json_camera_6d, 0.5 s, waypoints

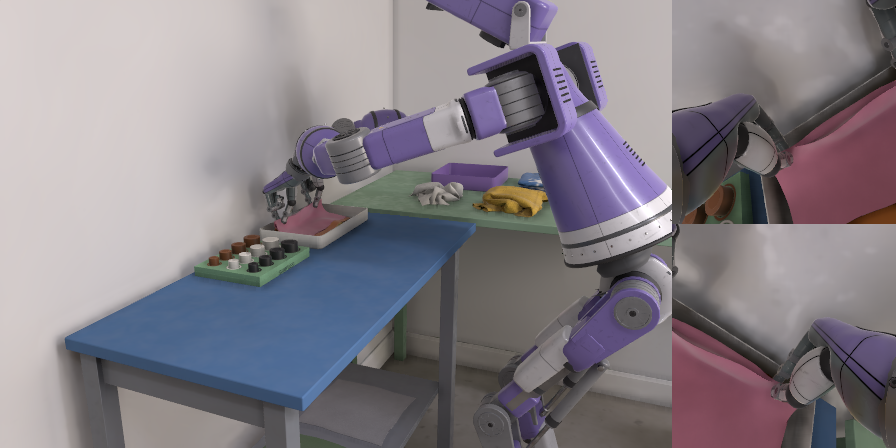R -72 -61 1789, 2 96 27, -90 -10 43, 0, tips 15 32 124, 19 46 124, 6 45 63, -10 43 56. L -138 -12 1632, 2 96 28, 90 10 -43, 0, tips 16 -44 122, 16 -60 124, 7 -45 62, -10 -44 55. Base. Camera 484, -2 -96 -27
{"right": {"position": [-0.072, -0.061, 1.789], "rotation": [-0.438, 0.256, -0.861, -0.898, -0.099, 0.428], "gripper": 0.000, "thumb": [0.015, 0.032, 0.124], "index": [0.019, 0.046, 0.124], "middle": [0.006, 0.045, 0.063], "ring": [-0.010, 0.043, 0.056]}, "left": {"position": [-0.138, -0.012, 1.632], "rotation": [0.437, -0.258, 0.862, 0.899, 0.100, -0.427], "gripper": 0.000, "thumb": [0.016, -0.044, 0.122], "index": [0.016, -0.060, 0.124], "middle": [0.007, -0.045, 0.062], "ring": [-0.010, -0.044, 0.055]}, "base": [0.000, 0.000, 0.000]}

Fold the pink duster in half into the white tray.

{"right": {"position": [-0.073, -0.061, 1.789], "rotation": [-0.439, 0.256, -0.861, -0.898, -0.100, 0.428], "gripper": 0.011, "thumb": [0.015, 0.029, 0.124], "index": [0.015, 0.066, 0.125], "middle": [0.007, 0.044, 0.073], "ring": [-0.010, 0.040, 0.066]}, "left": {"position": [-0.138, -0.012, 1.632], "rotation": [0.437, -0.258, 0.862, 0.899, 0.100, -0.426], "gripper": 0.010, "thumb": [0.015, -0.028, 0.125], "index": [0.015, -0.065, 0.125], "middle": [0.007, -0.043, 0.074], "ring": [-0.010, -0.040, 0.066]}, "base": [0.000, 0.000, 0.000]}
